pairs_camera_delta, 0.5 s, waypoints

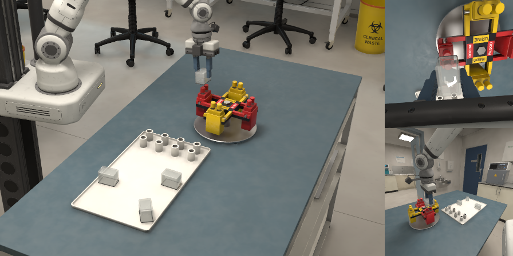R 38 -192 2012, 4 91 41, 88 16 -45, 35. Base. Camera 1093, 3 -85 -53

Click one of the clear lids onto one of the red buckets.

position x=+4 y=+3 z=+8 rotation rx=+0.3 ry=+0.1 rz=-0.1 grip=-35 | base forward=+0 left=+0 turn_left=+0.0
